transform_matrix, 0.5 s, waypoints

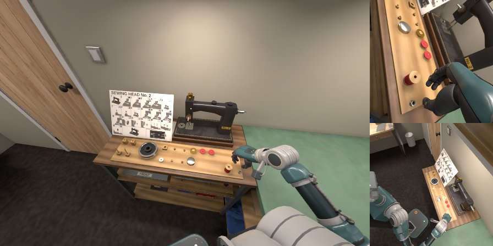R 316 -396 83, 0 -11 -99, 96 28 -3, 24, tips 15 28 124, 24 66 125, 6 67 125, -10 40 66, -21 39 59. Base. Head -21 44. Camera 127 -34 653, 68 -25 -69, -35 -94 0
matrix: -0.284 0.959 0.002 0.316 0.953 0.282 -0.113 -0.396 -0.109 -0.030 -0.994 0.083; gripper: 0.024; thumb: 0.015 0.028 0.124; index: 0.024 0.066 0.125; middle: 0.006 0.067 0.125; ring: -0.010 0.040 0.066; little: -0.021 0.039 0.059
base: 0.000 0.000 0.000
head: -0.360 0.762

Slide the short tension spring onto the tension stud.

matrix: -0.190 0.982 -0.002 0.296 0.982 0.190 0.001 -0.402 0.001 -0.002 -1.000 0.047; thumb: 0.015 0.027 0.124; index: 0.024 0.067 0.125
